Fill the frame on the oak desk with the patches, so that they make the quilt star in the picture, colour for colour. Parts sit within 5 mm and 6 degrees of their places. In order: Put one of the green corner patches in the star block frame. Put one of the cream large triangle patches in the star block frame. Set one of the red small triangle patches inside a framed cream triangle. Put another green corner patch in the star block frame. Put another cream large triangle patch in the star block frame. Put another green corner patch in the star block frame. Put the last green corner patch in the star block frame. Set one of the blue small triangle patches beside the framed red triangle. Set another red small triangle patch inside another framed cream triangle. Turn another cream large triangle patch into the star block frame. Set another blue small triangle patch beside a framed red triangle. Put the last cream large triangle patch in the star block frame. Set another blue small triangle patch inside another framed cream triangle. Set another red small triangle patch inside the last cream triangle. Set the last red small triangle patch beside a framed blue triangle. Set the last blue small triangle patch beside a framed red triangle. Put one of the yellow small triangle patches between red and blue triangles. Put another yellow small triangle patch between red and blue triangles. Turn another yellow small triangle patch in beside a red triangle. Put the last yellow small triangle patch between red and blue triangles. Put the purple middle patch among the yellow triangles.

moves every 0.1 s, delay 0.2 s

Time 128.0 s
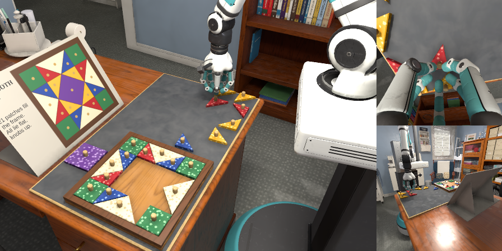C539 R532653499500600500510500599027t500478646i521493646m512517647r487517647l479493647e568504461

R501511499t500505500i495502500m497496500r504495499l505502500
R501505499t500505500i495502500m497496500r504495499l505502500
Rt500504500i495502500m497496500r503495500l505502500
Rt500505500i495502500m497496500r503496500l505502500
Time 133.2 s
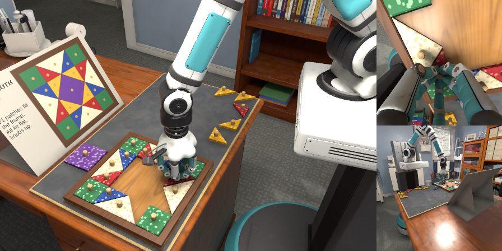C539 R498658400500600500511500599008t500488646i513496647m507510647r493509647l489496647e548507410

Rt500499499i501500499m501500499r500500499
Rm501500499r500500499l499500499
R501500500t500497499i503499499m502502499r498502499l497499499
Rt500496500i504499500m503504500r497504500l495498500
Rl496499500
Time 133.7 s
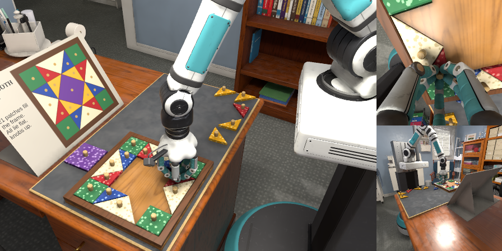C539 R498658400500600500511500599012t500485646i515495647m509512647r492510647l488496647e548507410

R501498501m502502500r498504500l497499500
R501492501t500496500i503499500m502503500r497505500l495499500
R503484503
R510479514500498500500
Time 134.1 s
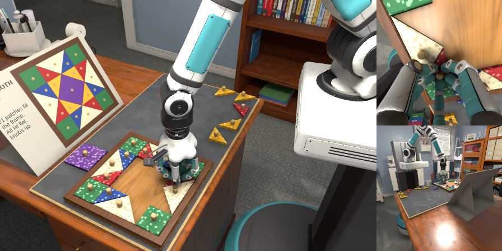C539 R498658400500600500511500599021t500482646i519494647m511515647r490514646l483494646e548507410

R518478527500495500500m501501500
R526486537500493500500
R530495544500493500500t500500501
R531499546500493500500
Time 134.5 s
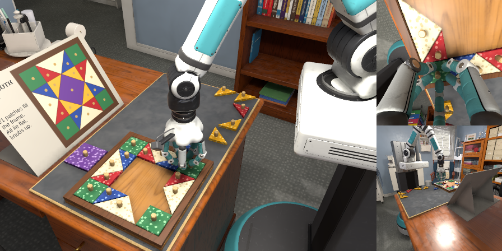C539 R504650408500600500506500600028t500478646i521493647m513518647r487518646l479493646e555501414

R531499546501492500500
R531499546501492500500
R531499547501493500500
R532500547501493500500
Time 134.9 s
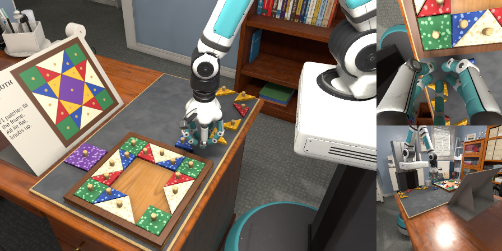C539 R517649428500600500495500600028t500478647i521493647m513518647r487518646l479493646e563496424

R532500547501492500500
R532499547501492499500
R531499547501493499500
R531500547501493500500
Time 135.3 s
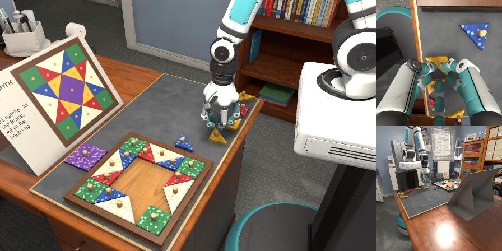C539 R531649448499600500483500599028t500478647i521493647m513518647r487518646l479493646e569494433

R531500547501493500500
R531499547501493499500
R530499546501493499500
R527500540501493499500
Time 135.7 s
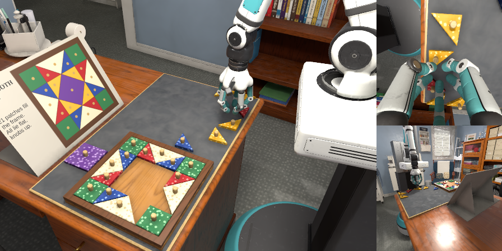C539 R546649472499600500471500596028t500478647i521493647m513518647r487518646l479493646e577493446

R522501533501494499500
R514504522
R507507511501498500500
R502505504
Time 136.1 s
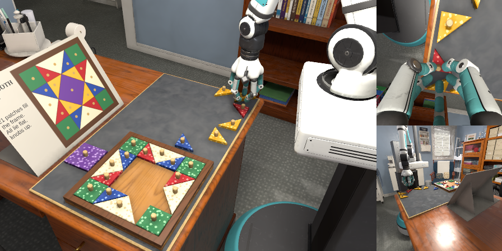C539 R555650485500600500464500593028t500478647i521493647m513518647r487518646l479493646e581494452

R501501501
hold
hold
hold
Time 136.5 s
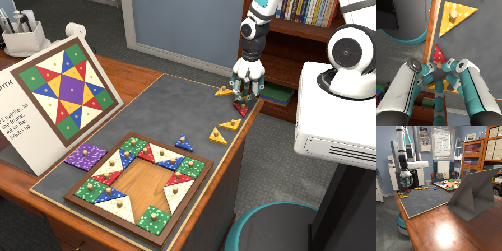C539 R556651487500600500463500593028t500478647i521493647m513518647r487518646l479493646e581495455

hold
hold
R500500499
hold
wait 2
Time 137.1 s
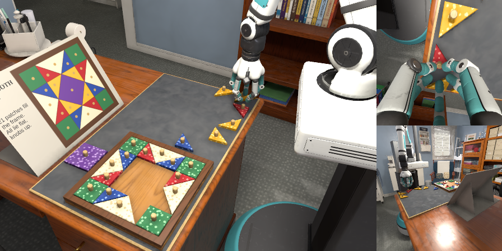C539 R556652487500600500463500593028t500478647i521493647m513518647r487518646l479493646e581495454

R501509500
R501518500t500503500i498501500m499499500r501499500l501500500
R500521500t500506500i495502500m497496500r502496500l504501500
R500518500
R501511500500500500500t500506500i495502500m497496500r503496500l504501500
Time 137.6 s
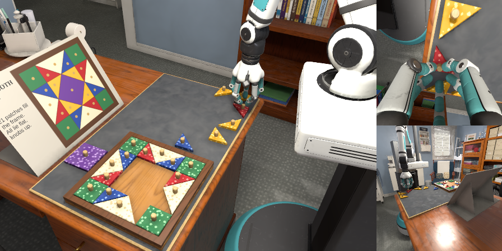C539 R556657487500600500463500593026t500480647i520493647m513517647r488518646l480493646e576499460

R501505500t500506500i495502500m497496500r503496500l505502500
Rt500506500i495502500m497496500r503496500
Rt500506500i494502500m497496500r503496500l505502500
Rt500501500i494502500m500499500r503496500l505502500
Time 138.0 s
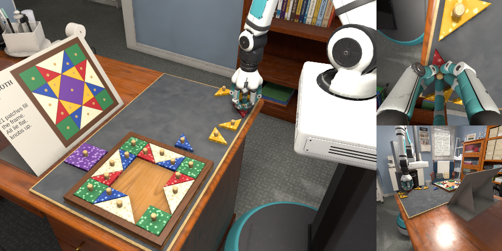C539 R556661487500600500463500593016t500486647i515495647m510513647r490514647l484495647e574501463

Rt500501499i499500499r500500499l505501500
R500499500t500502498i497501498m498497498r502498498l502500499
R500493500t500509496i490503494m494491495r506492495l507502495
R500485499t500514493i483505490m490486491r510486491l514504491
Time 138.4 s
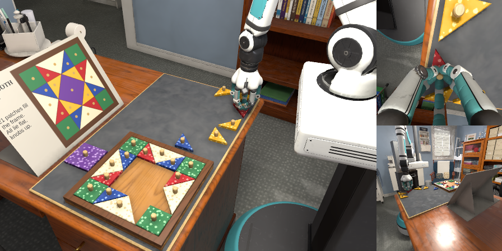C539 R556661487500600500463500593012t500488648i512496649m509512648r491512648l487496648e574501463

R497474493t500517491i479507487m487483488r512483488l518506488
R491466486i479506487
R482471474t500515491m488483487
R474482464r512484488
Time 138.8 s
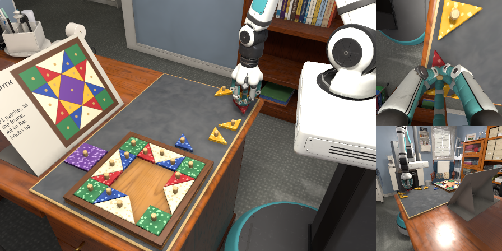C539 R555653485500600501463499593009t500490647i511497647m508511647r492511647l489497646e580495452

R470492459
R469498458
R469500457
R469500457
